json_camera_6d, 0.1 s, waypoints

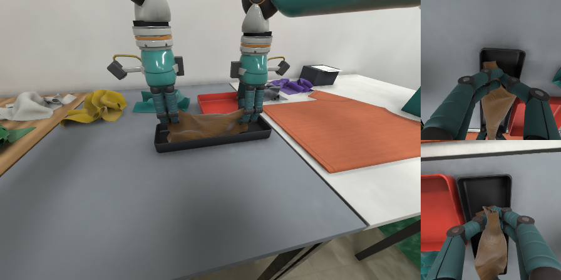R 89 -60 395, 0 79 61, 20 59 -78, 0, tips 0 -8 145, 12 7 146, -12 10 146. L -91 -40 344, 0 79 62, -21 -60 77, 0, tips 0 23 143, 12 11 140, -12 10 141. Base. Head -12 38. Camera 249, 0 -79 -61
{"right": {"position": [0.089, -0.060, 0.395], "rotation": [0.980, -0.122, 0.157, 0.199, 0.594, -0.779], "gripper": 0.000, "thumb": [0.000, -0.008, 0.145], "index": [0.012, 0.007, 0.146], "middle": [-0.012, 0.010, 0.146]}, "left": {"position": [-0.091, -0.040, 0.344], "rotation": [-0.978, 0.131, -0.163, -0.209, -0.601, 0.771], "gripper": 0.000, "thumb": [0.000, 0.023, 0.143], "index": [0.012, 0.011, 0.140], "middle": [-0.012, 0.010, 0.141]}, "base": [0.000, 0.000, 0.000], "head": [-0.211, 0.661]}

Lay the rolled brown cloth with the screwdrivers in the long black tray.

{"right": {"position": [0.089, -0.056, 0.400], "rotation": [0.980, -0.122, 0.158, 0.199, 0.595, -0.779], "gripper": 0.000, "thumb": [0.000, 0.013, 0.133], "index": [0.012, -0.009, 0.139], "middle": [-0.012, -0.005, 0.139]}, "left": {"position": [-0.095, -0.036, 0.348], "rotation": [-0.978, 0.131, -0.162, -0.209, -0.601, 0.771], "gripper": 0.001, "thumb": [0.000, 0.014, 0.140], "index": [0.012, 0.015, 0.138], "middle": [-0.012, 0.015, 0.138]}, "base": [0.000, 0.000, 0.001], "head": [-0.225, 0.655]}
